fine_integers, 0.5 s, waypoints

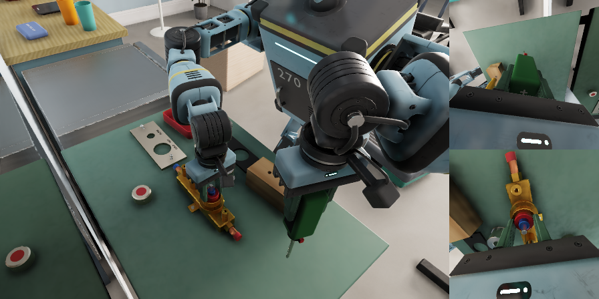R 501 78 923, 0 0 -100, 100 1 0, 37. L 499 327 1137, -1 0 -100, 93 -37 -1, 42. Base. Camera 767 456 1517, -45 -56 -69, -79 61 2
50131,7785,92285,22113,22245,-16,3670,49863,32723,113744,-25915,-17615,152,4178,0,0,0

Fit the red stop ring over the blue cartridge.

50095,7701,90931,22121,22245,-69,2653,49901,32711,113817,-25915,-17613,156,2983,-2,-25,-5
